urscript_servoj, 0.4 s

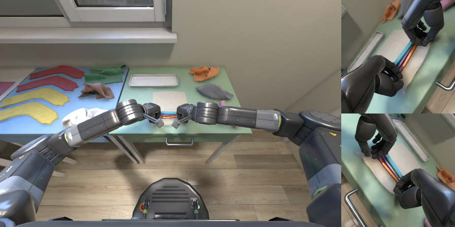R joints 72 39 -87 120 -145 69 -118, 446 -58 773, 0 1 -100, 91 42 1, 0, tips 16 52 117, 21 57 123, 4 56 122, -13 58 121, -28 60 109. L joints 52 37 -62 120 32 -77 45, 450 78 774, 1 0 -100, -91 42 -1, 3, tips 15 -40 123, 21 -58 124, 4 -59 124, -13 -59 121, -28 -61 109. Torso joints 215. Base. Head 0 48. Camera 127 0 1290, 58 0 -82, 0 -100 0
servoj([1.2649, 0.6747, -1.5114, 2.0872, -2.5232, 1.2036, -2.0570]) # right
rq_move(255) # right
set_thumb([0.016, 0.052, 0.117]) # right
set_index([0.021, 0.057, 0.123]) # right
set_middle([0.004, 0.056, 0.122]) # right
set_ring([-0.013, 0.058, 0.121]) # right
set_little([-0.028, 0.060, 0.109]) # right
servoj([0.9037, 0.6519, -1.0789, 2.0978, 0.5607, -1.3486, 0.7787]) # left
rq_move(246) # left
set_thumb([0.015, -0.040, 0.123]) # left
set_index([0.021, -0.058, 0.124]) # left
set_middle([0.004, -0.059, 0.124]) # left
set_ring([-0.013, -0.059, 0.121]) # left
set_little([-0.028, -0.061, 0.109]) # left
set_torso([0.215])
set_base([0.000, 0.000, 0.0000])
set_head([0.0011, 0.8368])

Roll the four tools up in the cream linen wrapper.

servoj([1.2645, 0.6655, -1.5128, 2.0708, -2.5218, 1.1987, -2.0612]) # right
set_thumb([0.020, 0.070, 0.107]) # right
set_index([0.020, 0.039, 0.116]) # right
set_middle([0.004, 0.049, 0.120]) # right
set_ring([-0.013, 0.054, 0.121]) # right
set_little([-0.028, 0.056, 0.109]) # right
servoj([0.9071, 0.6447, -1.0797, 2.0789, 0.5633, -1.3429, 0.7714]) # left
rq_move(255) # left
set_thumb([0.018, -0.066, 0.111]) # left
set_index([0.020, -0.044, 0.119]) # left
set_middle([0.004, -0.050, 0.121]) # left
set_ring([-0.013, -0.053, 0.121]) # left
set_little([-0.028, -0.055, 0.109]) # left
set_base([0.000, 0.000, 0.0002])
set_head([0.0030, 0.8374])
